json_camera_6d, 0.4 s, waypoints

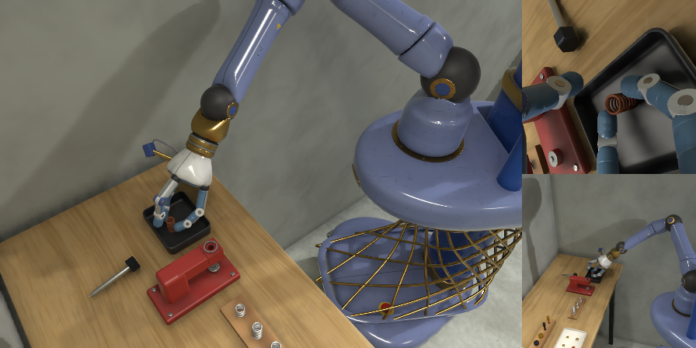R -184 91 908, -41 90 14, 40 5 91, 34, tips 0 -32 147, 19 9 148, -19 9 148. Camera 771, 0 -68 -74
{"arm": {"position": [-0.184, 0.091, 0.908], "rotation": [-0.815, -0.434, 0.382, 0.404, 0.047, 0.914], "gripper": 0.034, "thumb": [0.000, -0.032, 0.147], "index": [0.019, 0.009, 0.148], "middle": [-0.019, 0.009, 0.148]}}

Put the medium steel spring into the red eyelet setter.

{"arm": {"position": [-0.181, 0.086, 0.902], "rotation": [-0.815, -0.435, 0.382, 0.404, 0.047, 0.914], "gripper": 0.037, "thumb": [0.000, -0.027, 0.147], "index": [0.024, 0.013, 0.147], "middle": [-0.024, 0.013, 0.147]}}
